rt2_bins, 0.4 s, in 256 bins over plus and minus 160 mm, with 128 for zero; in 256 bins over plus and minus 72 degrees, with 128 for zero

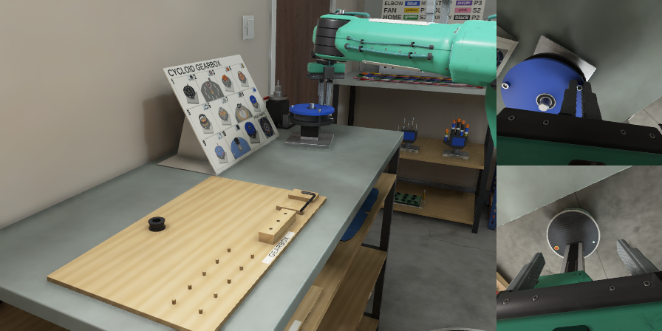R 347 -140 377, 0 1 -100, 0 -100 -1, 110. L 667 -136 124, 1 0 -100, -73 -69 -1, 8. Base. Camera -23 1126 403, 59 -74 -33, -78 -62 0

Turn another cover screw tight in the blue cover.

0 128 128 128 128 128 128 0 128 128 128 128 128 159 201 128 128 128
